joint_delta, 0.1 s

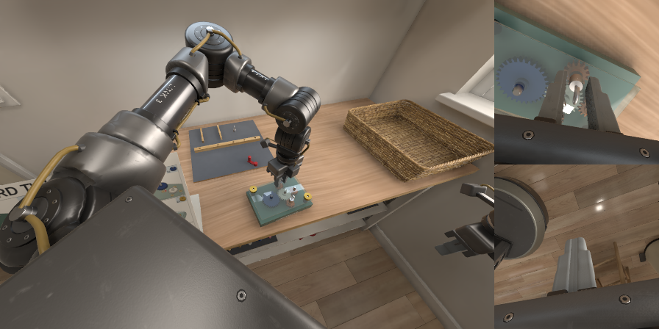R joints 121 40 -124 120 -67 13 -57, 464 -293 960, 0 0 -100, 69 -73 0, 0. L joints 105 18 -112 113 -69 7 70, 468 131 905, 0 0 -100, 92 -38 0, 22. Torso joints 697. Base. Head 33 49. Camera 116 43 1390, 55 36 -75, 55 -83 0

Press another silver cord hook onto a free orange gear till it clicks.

R499500500500500499500500 L501500500499499502500505 B500500500
